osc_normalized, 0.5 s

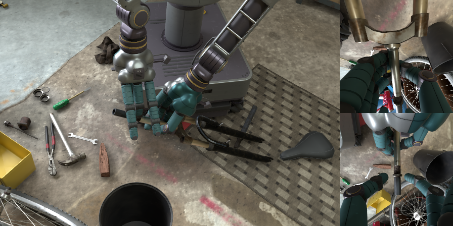R 524 -306 428, 15 -2 -99, 99 9 14, 49, tips 0 -40 232, 37 164 207, 0 38 235, -37 164 206. L 539 -219 302, 8 -51 -86, 99 -2 10, 0, tips 0 10 231, 37 -5 235, 0 -13 235, -37 -1 232. Camera 1372 -421 1402, -62 18 -76, 20 98 7

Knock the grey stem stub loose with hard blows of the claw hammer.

[0.000, 0.003, -0.009, 0.000, 0.000, -0.001, 0.51, 0.000, 0.000, 0.000, 0.000, 0.000, 0.000, 0.000, 0.000, 0.000, 0.000, 0.000, 0.000, -0.001, -0.003, 0.001, 0.000, 0.000, -0.001, 1.00, 0.000, 0.000, 0.000, 0.000, 0.000, 0.000, 0.000, 0.000, 0.000, 0.000, 0.000, 0.000]
